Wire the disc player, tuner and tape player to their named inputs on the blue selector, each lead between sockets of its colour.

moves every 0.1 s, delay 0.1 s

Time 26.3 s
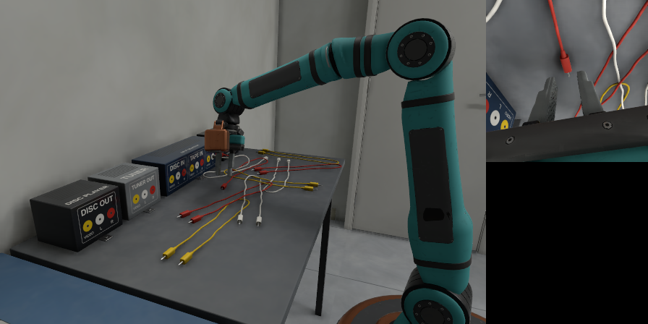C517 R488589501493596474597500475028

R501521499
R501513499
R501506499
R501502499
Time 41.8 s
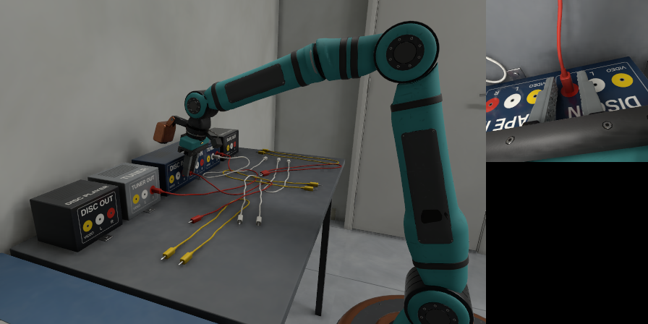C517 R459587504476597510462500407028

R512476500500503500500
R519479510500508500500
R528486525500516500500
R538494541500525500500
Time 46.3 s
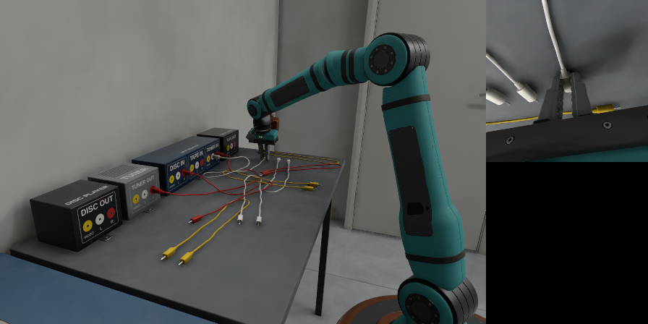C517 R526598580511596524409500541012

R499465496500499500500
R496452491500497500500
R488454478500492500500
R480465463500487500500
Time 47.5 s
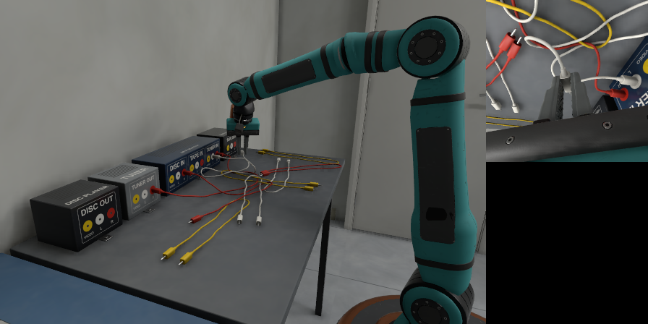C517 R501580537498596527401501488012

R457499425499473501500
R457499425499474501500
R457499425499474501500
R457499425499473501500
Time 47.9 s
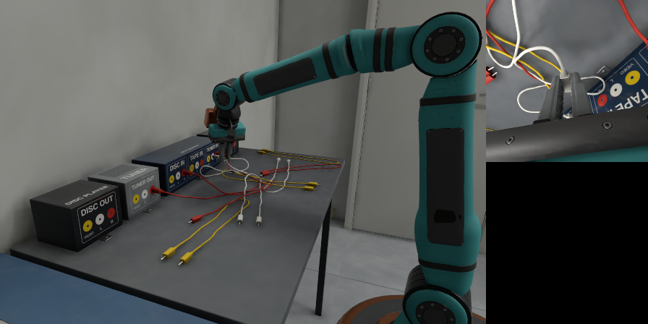C517 R486580513490596524409501458012

R457499425499473500500
R457499425499473500500
R456499425499474500500
R456499425499474501500
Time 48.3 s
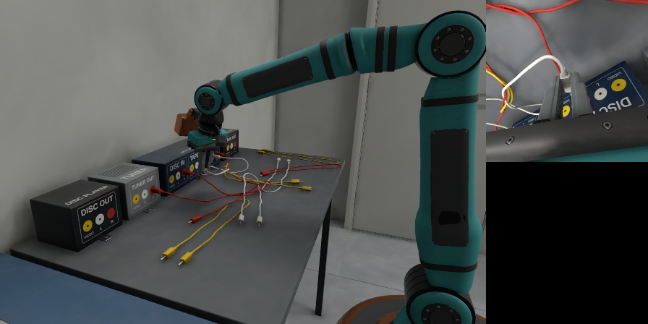C517 R471580488483597520427501432012

R457499426499474501500
R459499429499475501500
R463500439499478501500
R468503453499482500500
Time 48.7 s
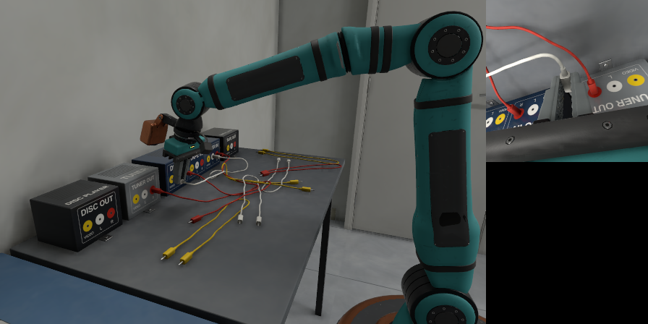C517 R457580464478597514450501414012

R473511472499489500500
R476517489499494500500
R481518500
R487514504
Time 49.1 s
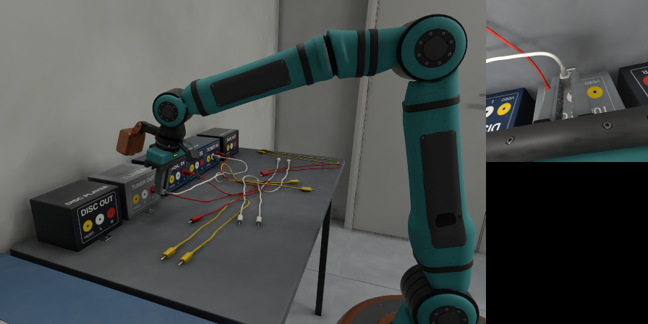C517 R448584454477597510462500408012

R493507503
hold
hold
hold
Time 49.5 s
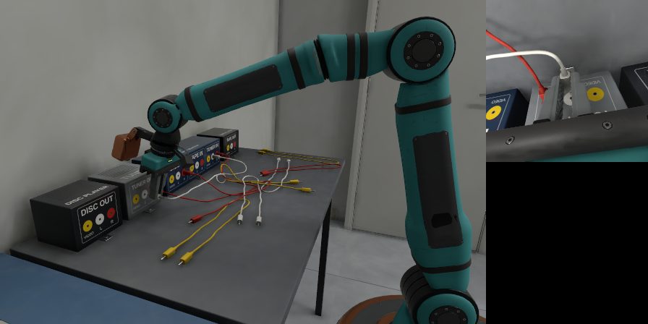C517 R445587455476597510462500408012

R501499500
hold
R499500501
R497500502
R495500503
R495499503
R494498503
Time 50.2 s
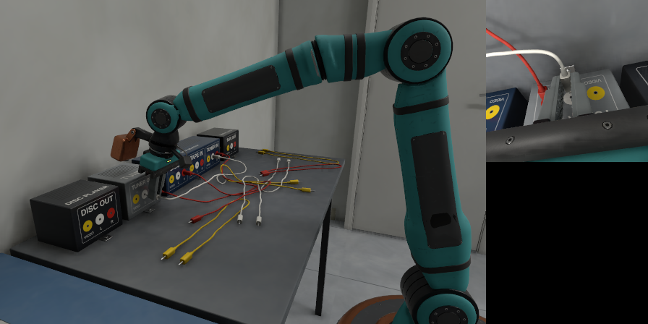C517 R443588456476597510462500408012

R494498503
R494499503
R494500503
R493499503
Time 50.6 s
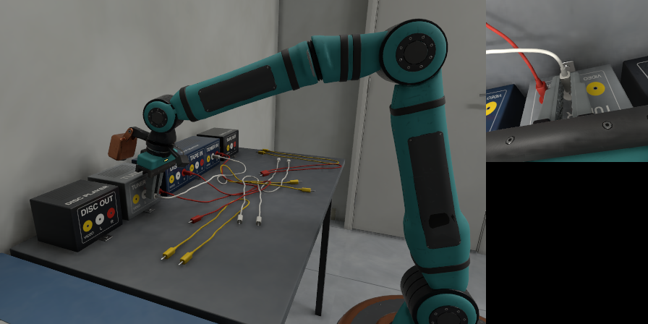C517 R442587457477597510462500408012

R494499503
R492500504
R492500504
R493500504
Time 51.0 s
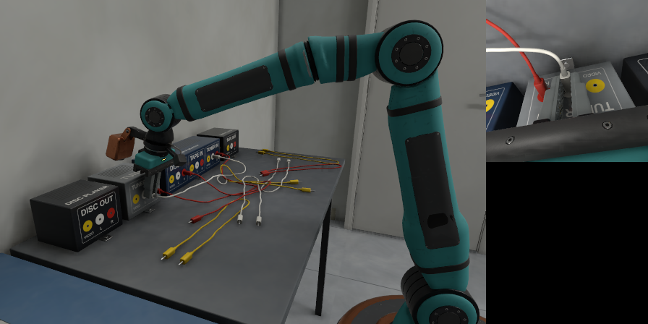C517 R440587458477597509462500408012

hold
hold
hold
R494499503
hold
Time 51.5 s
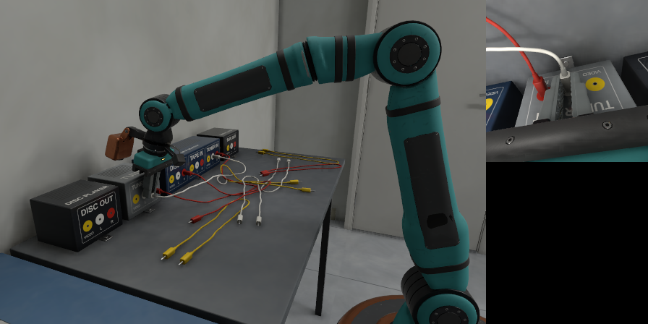C517 R440587458478597509462500408012

hold
R500500501500500501500
R500500501501500502500
hold
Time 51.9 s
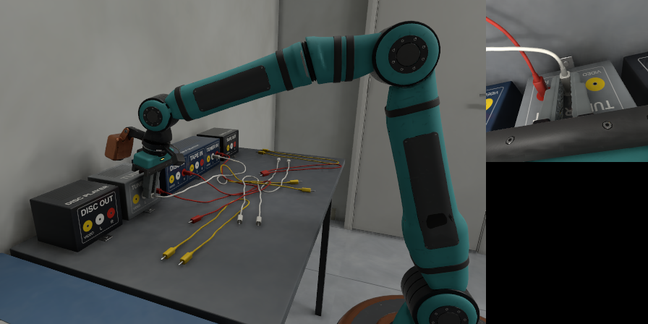C517 R440587458478597509462500408012

hold
hold
hold
R501501501501500502500
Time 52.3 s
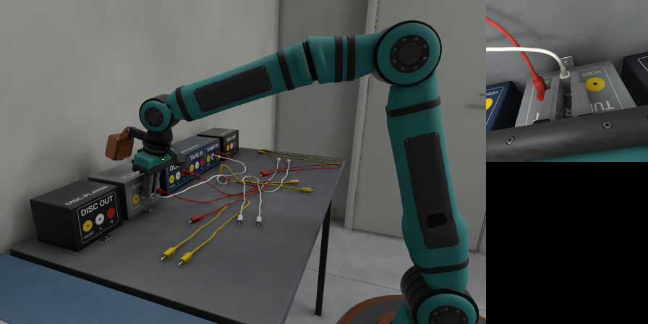C517 R440587458477597509462500407012

hold
R502501501
hold
hold
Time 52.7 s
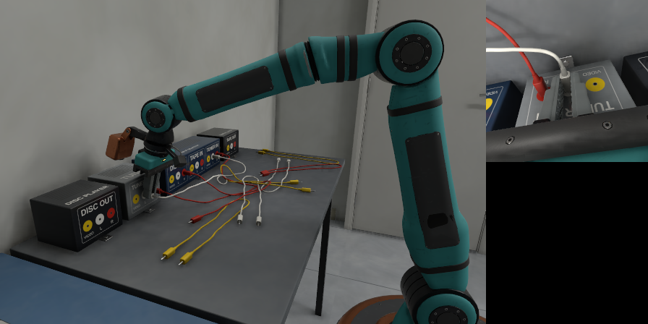C517 R440587458475596510462500407012

R501499500500500500500
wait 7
R501499500500500500516
hold
hold
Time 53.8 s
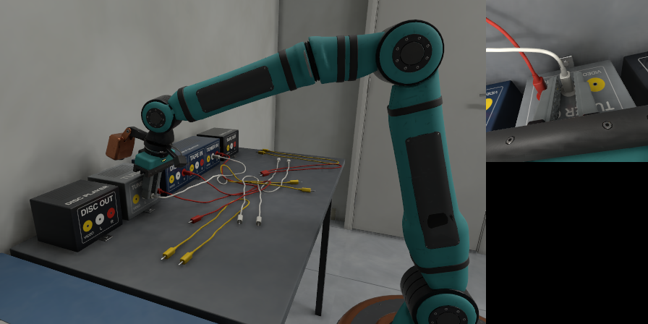C517 R440587458475596510462500407028

R501498500
R502497500
R504491499
R508485498500501499500
R512479498500503499500
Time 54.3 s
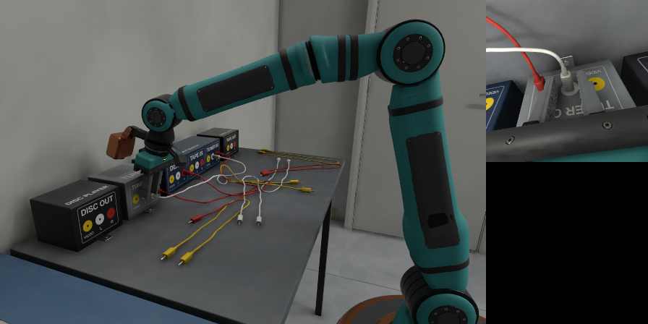C517 R440586458475596510462500407028

R518478500500507500500
R529483505500518500500
R542490512500530500500
R556496518500543500500
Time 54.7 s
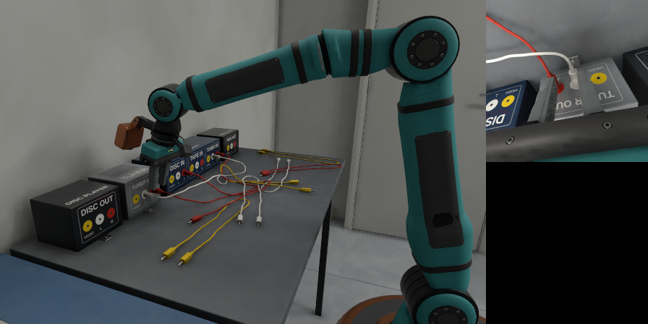C517 R447580458477597513451500413028

R567498522500552500500
R574499524500557500500
R576499525500559500500
R577500526500560499500
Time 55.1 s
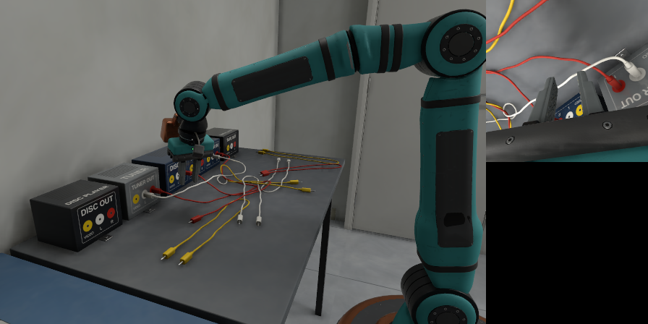C517 R469580465488597523411499455028

R577499526500560499500
R577499526501560499500
R577499525501560499500
R578499525500560499500
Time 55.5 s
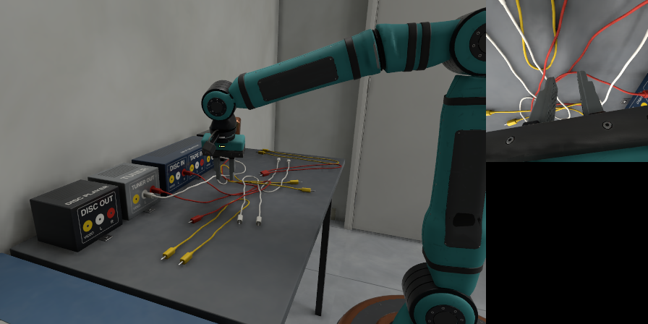C517 R494580474504597525403499522028

R578500525500560499500
R577499525500560499500
R577499524500560498500
R577499524499560498500
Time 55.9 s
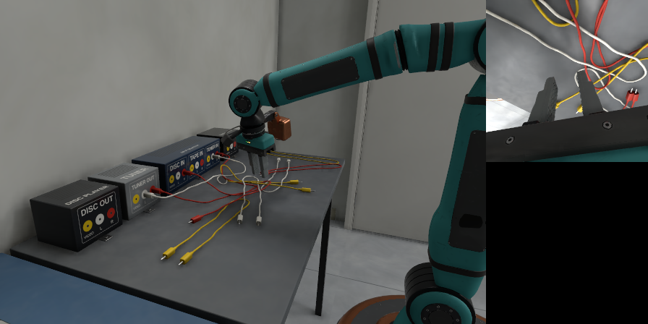C517 R520580482519597516440499580028

R576499524499559499500
R571499523500556499500
R563501520500550499500
R547507515500537499500
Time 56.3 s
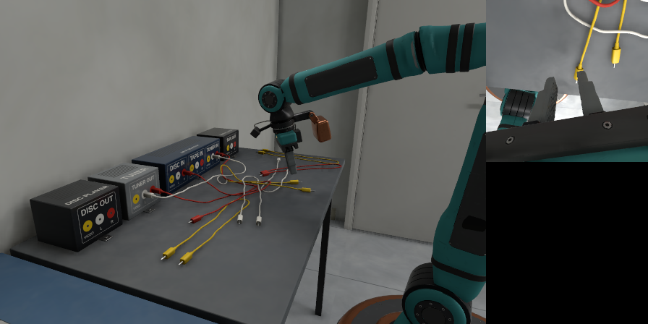C517 R544580490525597499503500600028

R532513510500524499500
R517515505500512499500
R508514502
hold
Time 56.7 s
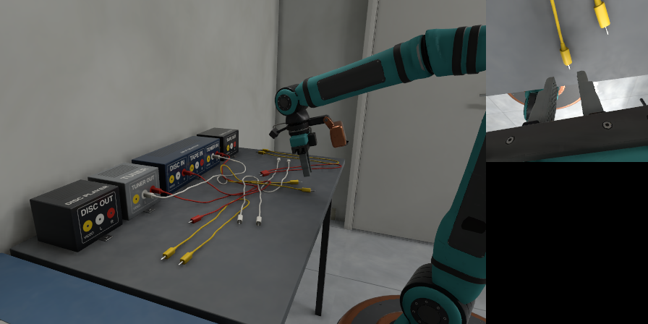C517 R555584493525597492530500595028

hold
R500500499500500500500
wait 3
R500501500
R500504500500499500500
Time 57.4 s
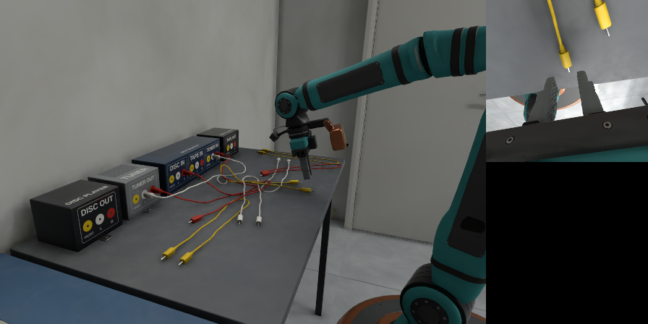C517 R555586493525597492531500595028

R499512501500498500500
R498519501
R498524501
R499525500500499501500
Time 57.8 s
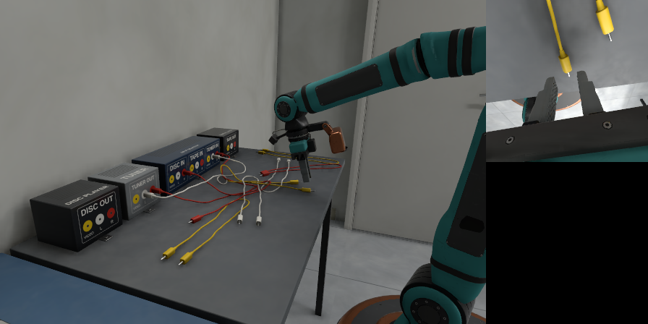C517 R554589494525596492529500596028

R500519499
R501512499
R501505499
hold
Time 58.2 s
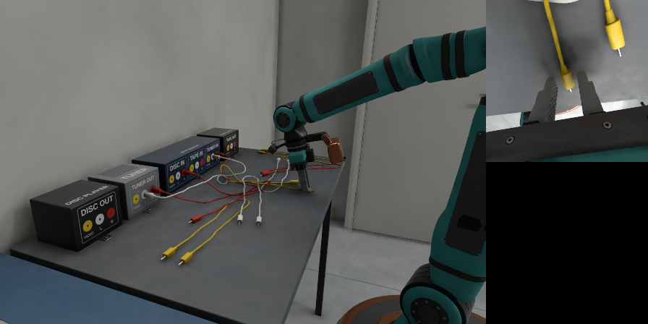C517 R554596494525597492529500596028

hold
R501499500500500500472
hold
hold
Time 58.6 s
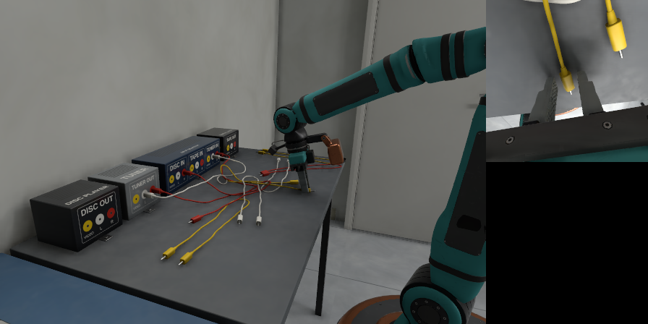C517 R554597494524597492529500596025

hold
hold
R500499499
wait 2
R501492499
R501482500
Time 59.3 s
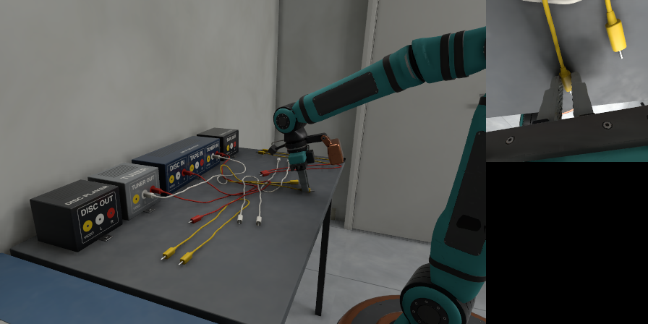C517 R554597494525597492529500596013

R498465500501497500500
R494453501501493500500
R484456503500481500500
R472467505500469500500
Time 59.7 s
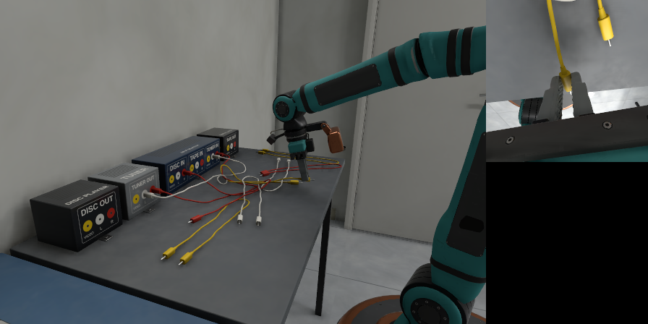C517 R553586494525597494524500597013

R460483508500455500500
R451492510500446500500
R447497511500441501500
R445499511500439501500
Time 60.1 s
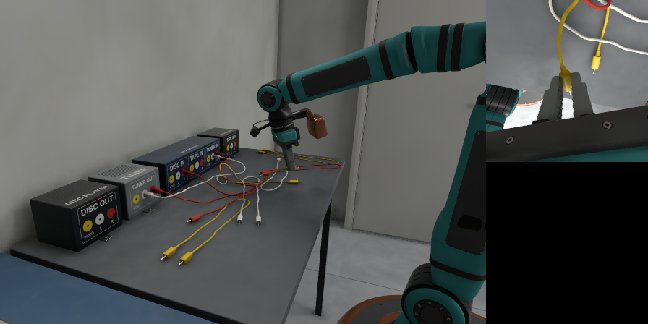C517 R539580497525597507473501596013

R445499512500438501500
R444499512501438501500
R444499512501438501500
R444499511500439502500
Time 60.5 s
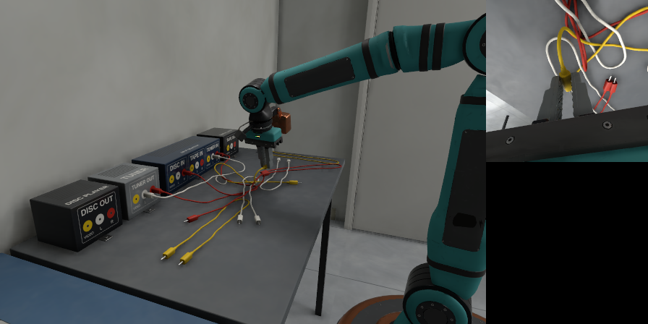C517 R520580501515597521416501554013

R445499511500439501500
R445499511500439501500
R444498511500438501500
R444498512500438501500
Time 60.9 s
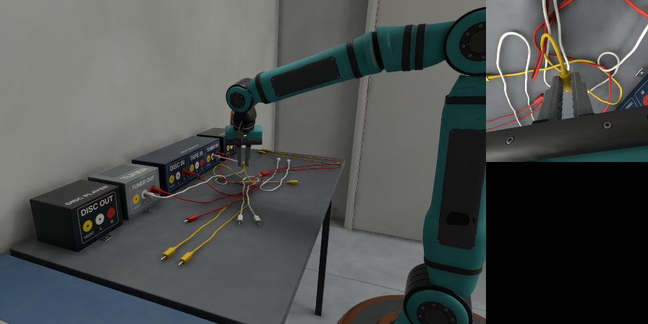C517 R501580505498597524401502485013

R445498512499439501500
R447499511499441501500
R453500510499448502500
R460502509500458502500
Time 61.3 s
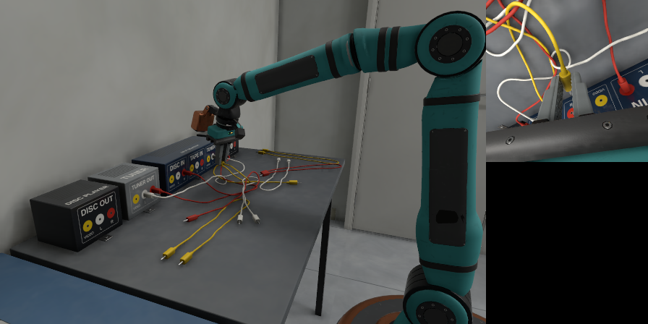C517 R483580509483597516434501425013

R467509509500473501500
R472516509500485501500
R479518507
R486515505
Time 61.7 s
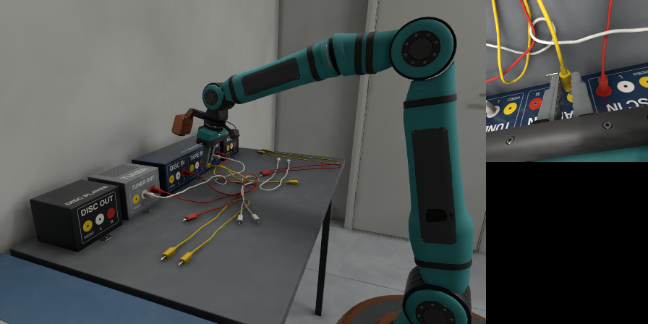C517 R471584512478597510461500408013

hold
R498503500
hold
hold
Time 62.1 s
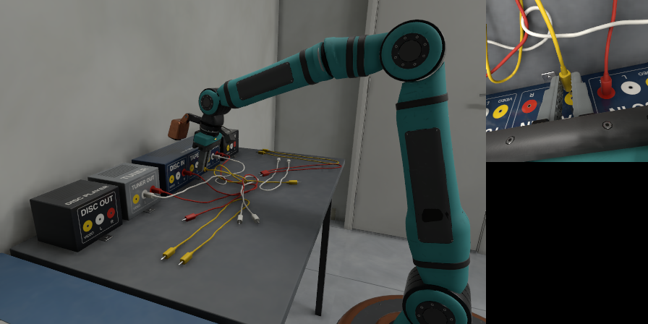C517 R469587513478597509462500408013

hold
hold
hold
hold
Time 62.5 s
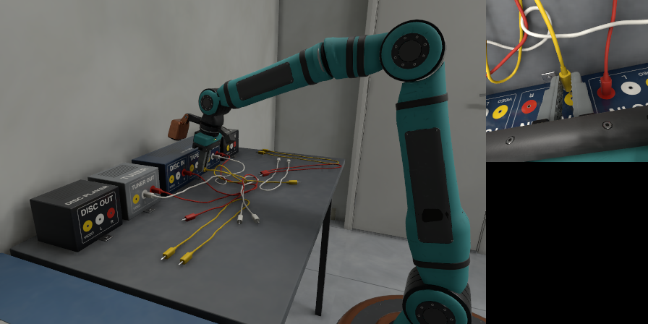C517 R469587513478597509462500408013

hold
hold
hold
hold
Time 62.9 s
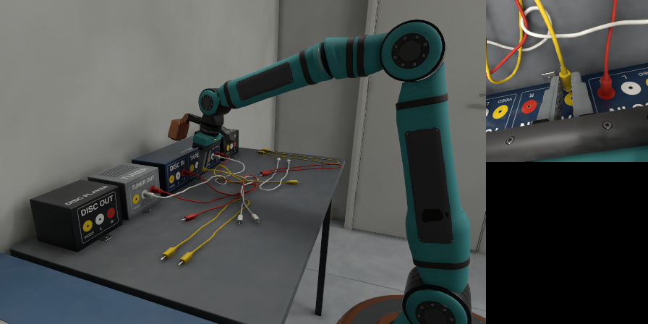C517 R469587513478597509462500408013

hold
hold
R499499500
R497499501
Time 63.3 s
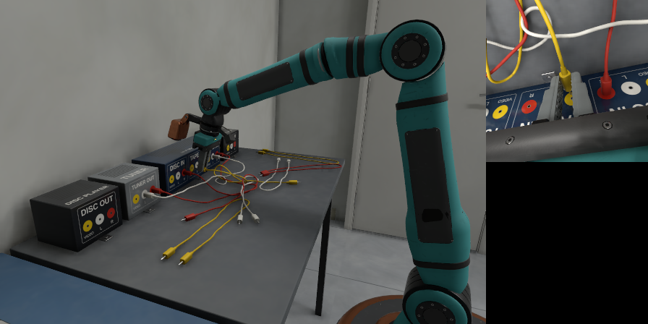C517 R469587513478597509462500408013

R495499501
R495499501
R495498501
R495498502
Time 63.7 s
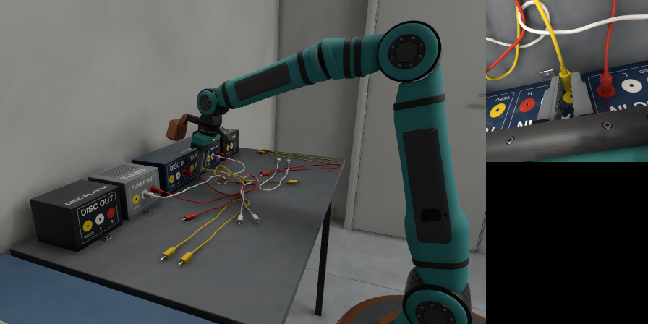C517 R467587514478597509462500408013

R494498502
R494499502
R494499502
R494499502
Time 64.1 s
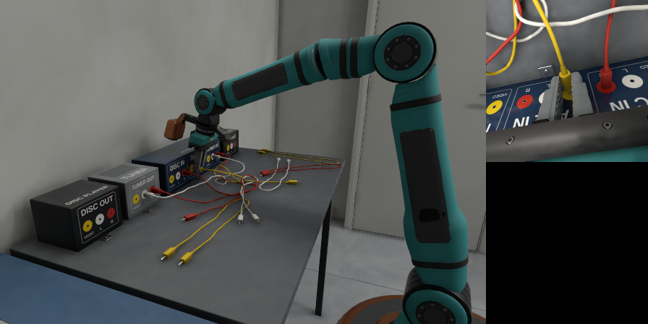C517 R465587515478597509462500408013

R493499502
R494499502
R493499502
R492499503
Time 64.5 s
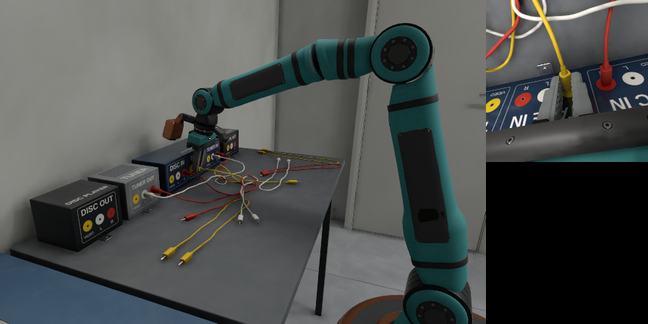C517 R464587515479597509462500408013

R492499503
hold
hold
hold
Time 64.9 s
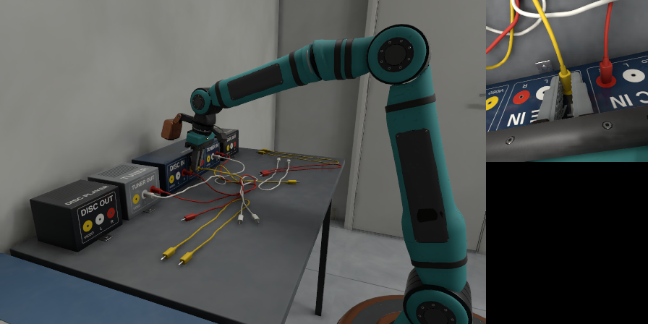C517 R463587516479597509462500408013

R499499500
R501499499
hold
hold
hold
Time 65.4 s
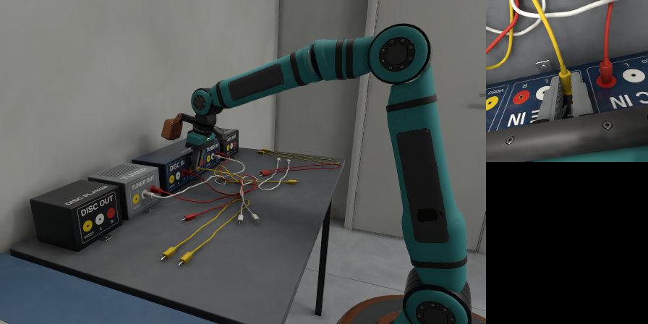C517 R463587516478597509462500408013

R501498499500500501515
hold
hold
hold
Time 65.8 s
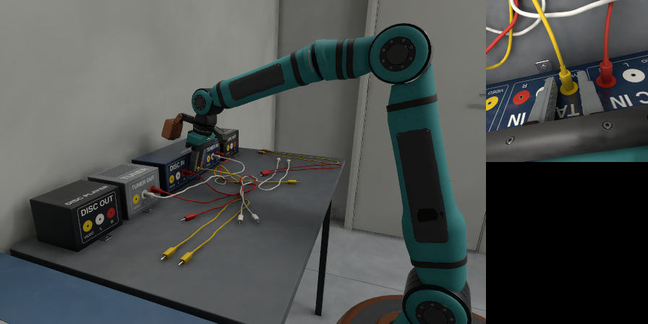C517 R463587516477597509462500408028

R502495499
R504488498
R507481495500499500500
R509476491500498500500
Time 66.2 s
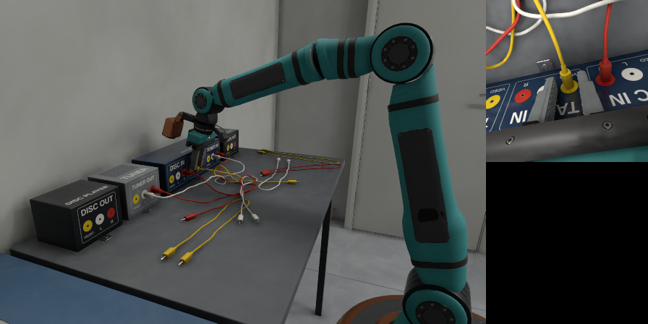C517 R464585516477597509462500408028

R509479480500493500500
R507486465501485500500
R505493447501476500500
R504497431500468500500
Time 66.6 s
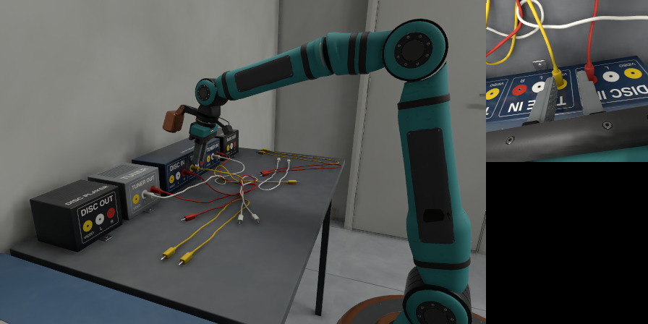C517 R466579508476597507472500404028

R504499421500464500500
R505499415500461500500
R505499414500461500500
R505499413499460500500
